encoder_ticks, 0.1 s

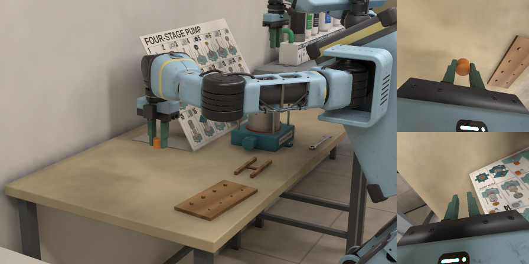R joints 142 55 -100 68 -81 105 25, 559 -468 260, -1 0 -100, 20 98 0, 20. L joints 119 60 -88 93 -90 93 -61, 534 381 114, 0 1 -100, -100 8 0, 28. Torso joints 392. Base. Camera -347 1681 638, 48 -82 -30, -86 -50 0
3663,2672,915,2821,1130,3242,2331,20,3402,2726,1045,3107,1027,3102,1352,28,392,0,0,2048

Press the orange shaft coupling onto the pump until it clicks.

3664,2673,916,2822,1130,3242,2331,20,3418,2681,1066,3176,1050,3137,1476,0,392,0,0,2048
